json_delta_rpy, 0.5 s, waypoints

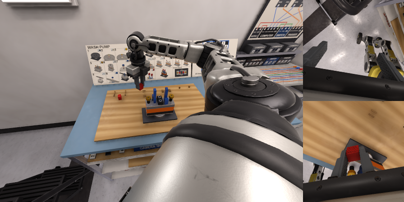R 421 -369 182, 1 0 -100, -2 -100 0, 26. L 288 365 388, 0 0 -100, 0 -100 0, 110. Base. Head -51 45. Camera 92 -63 504, 45 -55 -70, -77 -63 0

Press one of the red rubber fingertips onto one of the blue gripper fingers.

{"right": {"position": {"x": -94.4, "y": -4.8, "z": 63.7}, "rotation": {"roll": 0.3, "pitch": 0.7, "yaw": 41.7}, "grip": 0.14}, "left": {"position": {"x": 0.0, "y": 0.0, "z": 0.1}}}
